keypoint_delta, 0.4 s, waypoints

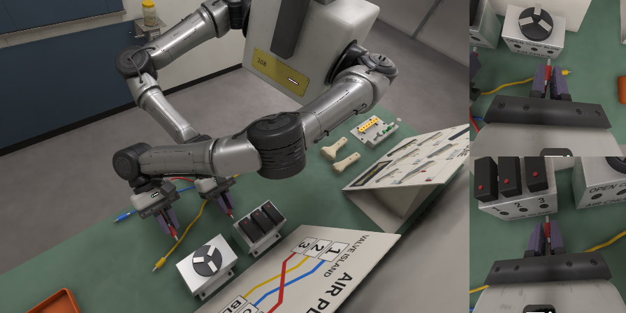R 52 661 317, 49 60 -63, -79 0 -61, 13. L -87 610 235, 49 61 -63, -79 0 -61, 13. Base. Camera 714, 9 80 60, 99 -11 0

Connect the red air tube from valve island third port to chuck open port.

R514497484490504495511504510 L500500500510500508490500492
